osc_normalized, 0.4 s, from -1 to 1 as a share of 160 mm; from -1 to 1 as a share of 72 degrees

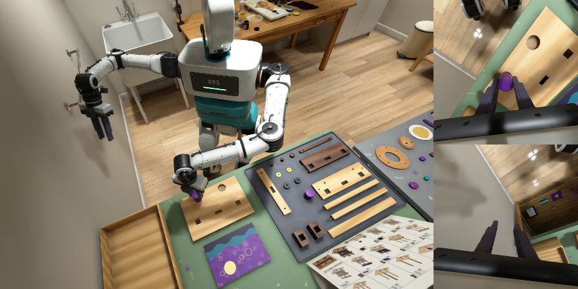R 396 -471 201, 34 0 -94, 0 100 0, 40. L 511 -1 72, -1 0 -100, 8 100 0, 35. Base. Camera 794 247 906, -54 -23 -81, -28 96 -8

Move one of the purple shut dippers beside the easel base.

[0.000, 0.000, 0.000, 0.000, 0.000, 0.000, 0.37, -0.001, -0.001, -0.038, 0.000, 0.000, 0.000, 0.55, 0.000, 0.000, 0.000]
